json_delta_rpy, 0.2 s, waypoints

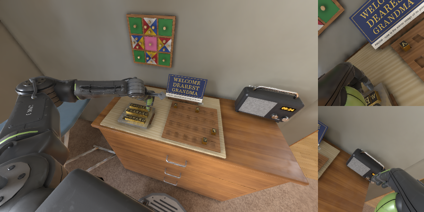R 437 -306 352, 0 0 -100, 100 0 0, 96, tips 15 -12 123, 21 106 124, 4 106 125, -13 107 122, -28 104 102. L 492 256 78, 0 1 -100, -99 -13 0, 16, tips 15 -25 124, 15 -69 125, 6 -43 74, -10 -40 66, -21 -39 59. Base. Head 24 45. Camera 97 32 535, 65 28 -71, 40 -92 0

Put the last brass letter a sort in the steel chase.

{"right": {"position": {"x": -0.3, "y": -0.4, "z": 0.2}}, "left": {"position": {"x": 32.8, "y": -36.1, "z": 0.2}, "rotation": {"roll": -0.5, "pitch": -0.1, "yaw": 0.0}, "grip": 0.18, "thumb": {"thumb_x": 0.2, "thumb_y": 0.0, "thumb_z": 0.0}, "index": {"index_x": -0.1, "index_y": 0.5, "index_z": 0.0}, "middle": {"middle_x": -0.1, "middle_y": -0.1, "middle_z": 0.3}, "ring": {"ring_x": -0.1, "ring_y": -0.1, "ring_z": -0.7}, "little": {"little_x": 0.3, "little_y": 0.0, "little_z": 0.0}}, "base": {"forward": 0.0, "left": -0.2, "turn_left": 0.0}}
